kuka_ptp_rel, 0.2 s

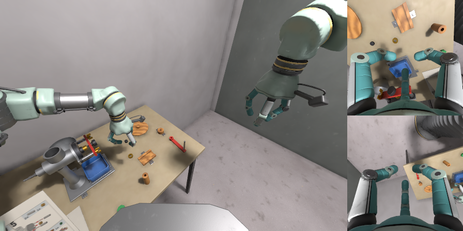R joints 142 47 -126 110 -89 101 113, 425 -266 1198, 0 1 -100, 7 100 1, 38, tips 0 -27 146, 24 13 147, -24 14 146. L joints 100 42 -112 102 -112 88 -96, 499 227 975, 0 0 -100, -63 -78 0, 42, tips 0 29 132, 25 -14 133, -25 -14 133. Torso joints 423. Base. Camera 112 1 1468, 76 1 -65, 1 -100 0

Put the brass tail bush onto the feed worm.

R: GRIP(37.6)
L: PTP_REL {A1 -4.41, A2 -0.73, A3 -1.15, A4 -4.94, A5 -0.34, A6 -4.30, A7 -6.65}
L: GRIP(42.7)
